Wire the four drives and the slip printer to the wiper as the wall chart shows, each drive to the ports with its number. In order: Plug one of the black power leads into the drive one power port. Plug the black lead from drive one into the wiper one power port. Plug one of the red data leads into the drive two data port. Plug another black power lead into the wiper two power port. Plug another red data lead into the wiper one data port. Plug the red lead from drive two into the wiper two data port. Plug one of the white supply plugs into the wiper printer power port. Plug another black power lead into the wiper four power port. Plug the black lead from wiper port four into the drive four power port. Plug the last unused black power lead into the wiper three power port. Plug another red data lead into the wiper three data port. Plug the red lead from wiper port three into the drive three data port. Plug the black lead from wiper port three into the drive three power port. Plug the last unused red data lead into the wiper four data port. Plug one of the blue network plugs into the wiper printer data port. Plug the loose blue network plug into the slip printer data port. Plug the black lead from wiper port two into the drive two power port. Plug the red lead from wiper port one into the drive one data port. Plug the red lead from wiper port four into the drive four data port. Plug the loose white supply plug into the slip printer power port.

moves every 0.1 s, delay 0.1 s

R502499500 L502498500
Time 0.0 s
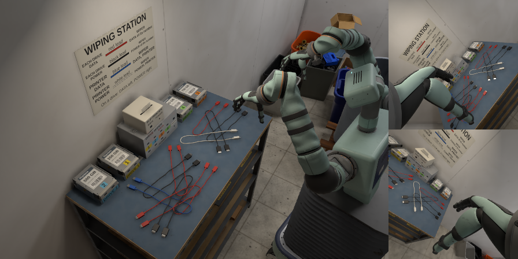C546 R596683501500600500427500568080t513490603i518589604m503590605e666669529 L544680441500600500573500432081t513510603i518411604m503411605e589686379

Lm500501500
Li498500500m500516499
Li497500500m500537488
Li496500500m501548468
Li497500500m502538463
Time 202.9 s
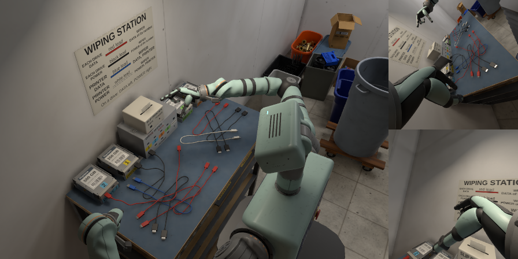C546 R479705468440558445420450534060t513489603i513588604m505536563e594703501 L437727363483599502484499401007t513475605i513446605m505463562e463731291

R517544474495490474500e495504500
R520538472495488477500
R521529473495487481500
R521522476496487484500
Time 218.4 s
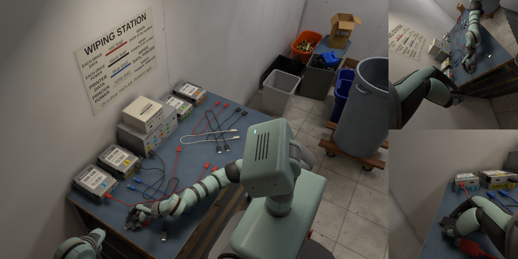C546 R436782396439562451438500578010t513523605i513556606m505536562e540759439 L427727347483599502484500401007t513475605i513446605m505463562e453731276

Rt501515495i502483494m500500498
Rt502521492i504477491m500500497
hold
Rt501517494i502482493m500500497
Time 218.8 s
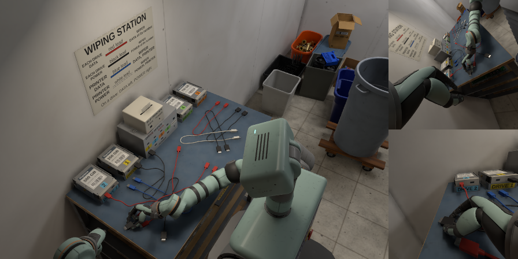C546 R436782396439562451437500578007t513525604i516554606m505536560e540759439 L427727347483599502484500401007t513475605i513446605m505463562e453731276

Rt500510497i496488496m500500497
Rt501508498i495489496
R502499501i499490497m500500497
Rt502511497i502488496
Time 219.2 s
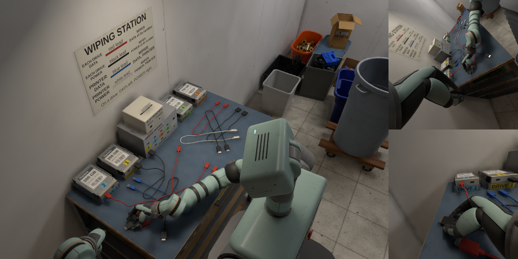C546 R436782396439562451438500578008t513525604i513554605m505536557e540759439 L427727347483599502484500401007t513475605i513446605m505463562e453731276

Rt502514496i502486496m500500498
R502498500t502518494i503482494m500501498
R501487501t503527489i505474488
R502473503500502500500t503528488i505472487e495494504
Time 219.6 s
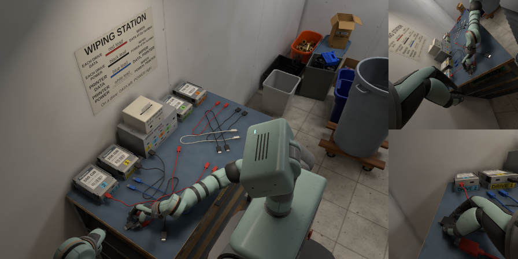C546 R437782396439562451438500578008t514525604i513554605m505537554e540759440 L427727347483599502484500401007t513475605i513446605m505463562e453731276

R506466514500506500500t502521492i504479491m500501498
R511466528500511500500t501514495i503485495
R515476541501516500500t501516495i502483494e512505506
R517487548501519500500t502519493i501481492e516508505
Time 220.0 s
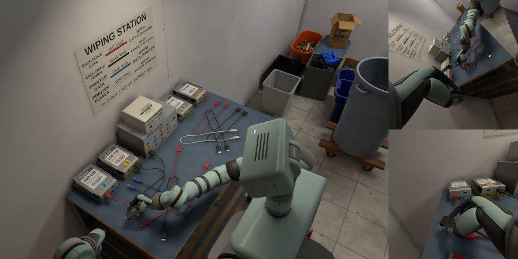C546 R439768405434563459447500585008t514525604i515554606m505538552e543759443 L427727347483599502484500401007t513475605i513446605m505463562e453731276

R518495550501521500500t502522492i502478491e517510500
R518498552501524500500t502524491i503476490m500500501e515511496
R518499552501525500500t504529488i502472486e512510493
R518500551501526500500t506531485i501469483e509512487
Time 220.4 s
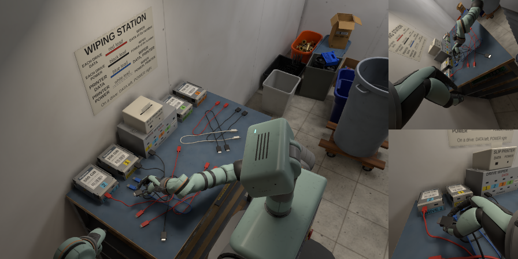C546 R447767428424563483478500597008t512525604i517553606m505538552e550763442 L427727347483599502484500401007t513475605i513446605m505463562e453731276

R518499551501527500500t507531486i504470484
R517499551501526500500t505528488i505473487
R517499551501526499500t503525489i505476489
R517500551501525499500t500522491i504478491
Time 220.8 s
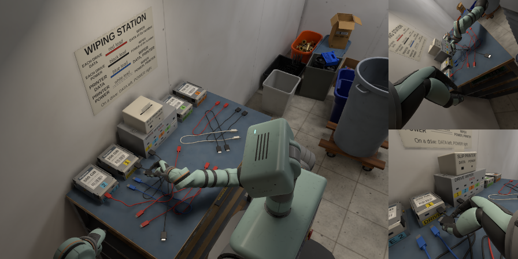C546 R455766454425564516520499598008t517525604i513553605m505538553e551767436 L427727347483599502484500401007t513475605i513446605m505463562e453731276

R517501552501523500500t499520493i503481493
R517501552501522500500t498518494i503482493
R515505551501519499500t498517494i503483493e494493509
R511510547501515499500t499516495i503484494e495491514
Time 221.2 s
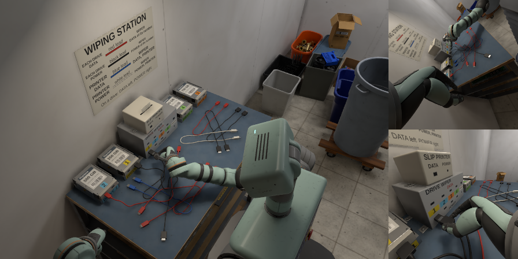C546 R461767474433564537547499588008t516525604i513553605m505538553e549765437 L427727347483599502484500401007t513475605i513446605m505463562e453731276

R504515535501510500500t499516495e495492511
R498519519t500521492i504479492
R498512508t500525490i504476490
Rt501527489i504474488
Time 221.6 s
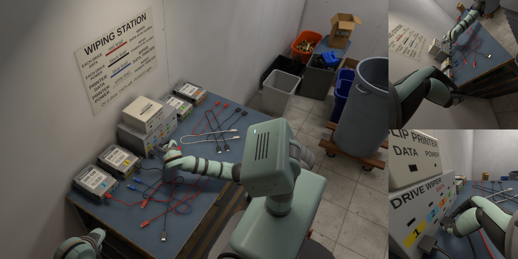C546 R462775488438564545557497582008t514525604i517553605m505538553e548763440 L427727347483599502484500401007t513475605i513446605m505463562e453731276

R502499500t502523491i500478490
Rt503516495i500484494m500500499
Rt504513496i502487496
Rt503513496i502488496
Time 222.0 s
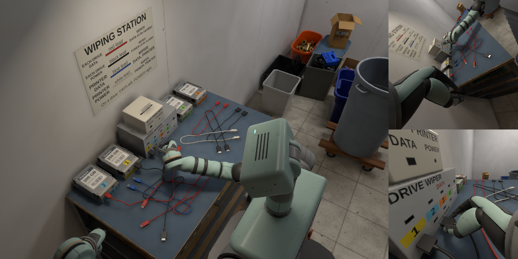C546 R462775488438564545557497582009t513524604i513553605m505538552e548763440 L427727347483599502484500401007t513475605i513446605m505463562e453731276

Rt502512497i502489497
Rt500512497i501489497m500500501
hold
R500499502500497500500
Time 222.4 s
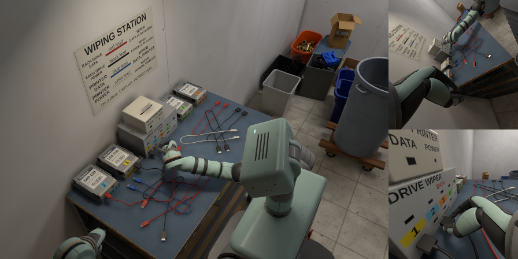C546 R462775488438564545557497582009t514524605i513554605m505538552e548763441 L427727347483599502484500401007t513475605i513446605m505463562e453731276

R498499504499492500500t500511497e506501505
R497498504499491500500e506501503
R498498505500494500500t500510497i502490497e502500501
R499498504t500509497e499500498
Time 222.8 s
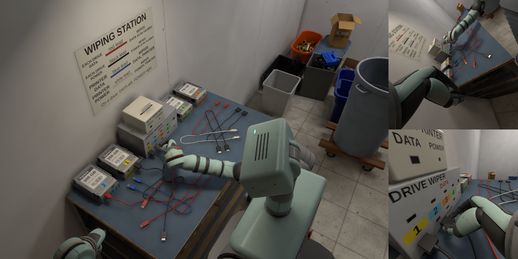C546 R461775489434565538549498587009t514525605i513554605m505538553e550763442 L427727347483599502484500401007t513475605i513446605m505463562e453731276

R500499503500500501500e496501495
R500500502500503501500t500510497e494500494
R500500501500506500500t501516495i502486495e491498494
R500499502500508500500t502522492i503480492
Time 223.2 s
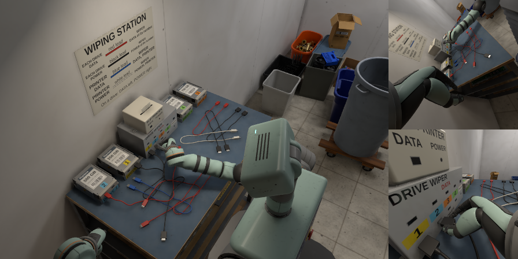C546 R460775490434564540550498586009t513524604i513553605m505538553e548764439 L427727347483598502484500401007t513475605i513446605m505463562e453731276

R500499501500509500500t504526490i504476490
R499499500500509500500t505529488i505474488
R497499500500508500500t507532485i506471485
R497499500500505500500t507533484
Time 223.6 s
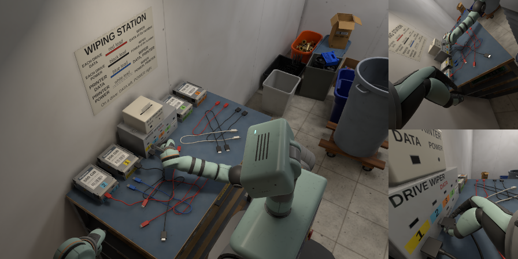C546 R460775490440564547561498580008t511524604i513552605m505538553e542762435 L427727347483599502484500401007t513475605i513446605m505463562e453731276

Rt507531486i505472486
Rt507528488i505474488
Rt507526489i505475489
Rt506524491i503478491
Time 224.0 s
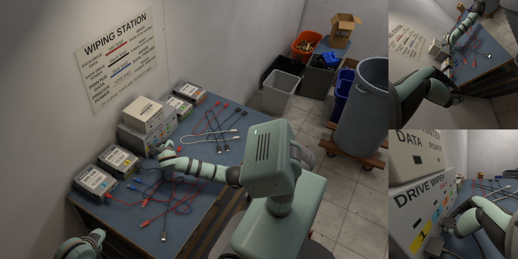C546 R459775489441565549563498578008t511525604i513553605m505538553e541762435 L428727347483598502484500401007t513475605i513446605m505463562e453731276

Rt506522492i504480492
Rt506519493i503482493
hold
Rt506525490i499475488
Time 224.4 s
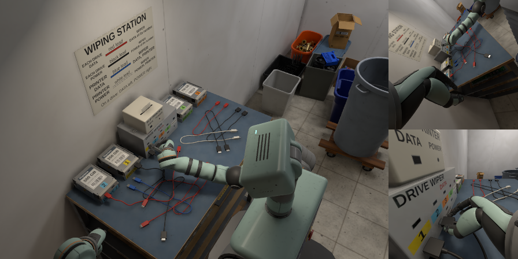C546 R460775489442565549563498578008t512525604i517553605m505538553e541762435 L428727347483598502484500401007t513475605i513446605m505463562e453731276

R499499501500500502500t507529488i503473487
R500499501501500506500t507528488
R500500502502500508500t507527489i503474488
R501501502503500509500t507526489i505476489
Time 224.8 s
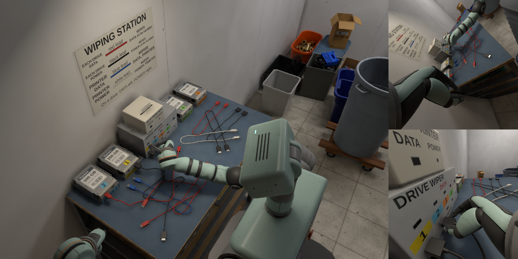C546 R459775489438561550563501578008t513525604i513553605m505538553e543763435 L427727347483599502484500401007t513475605i513446605m505463562e453731276

R500501502502501508500t506524490i504478490
R499499503498503506500t506524491i504479491
R498499503t506523492
R498499503502499499500t506524491i503478491
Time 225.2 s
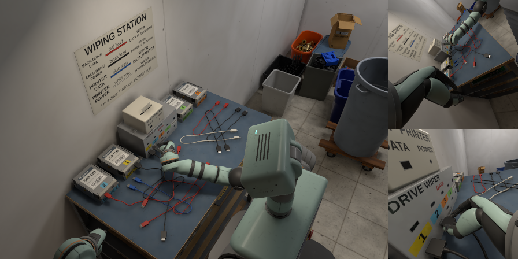C546 R459775489434554551564507576008t512525604i513553605m505538553e544764434 L428727347483598502484500401007t513475605i513446605m505463562e453731276

R498499504503498498500i504478491
R497500504499501502500
R498500503496503503500t506528488i501473487
Rt507529487
